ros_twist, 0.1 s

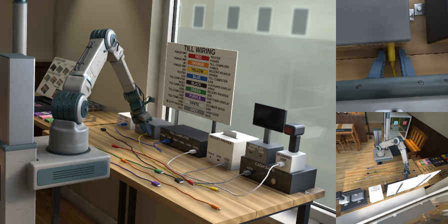R 627 289 856, 47 2 -88, 3 -100 0, 25. Base. Camera -693 -1531 1410, 61 77 -19, 79 -61 7

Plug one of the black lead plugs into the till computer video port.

twist: {linear: {x: -0.027, y: -0.001, z: 0.067}, angular: {x: 0.00, y: 0.00, z: 0.00}}
gripper: {position: 0.025}
cmd_vel: {linear: {x: 0.000, y: 0.000}, angular: {z: 0.00}}
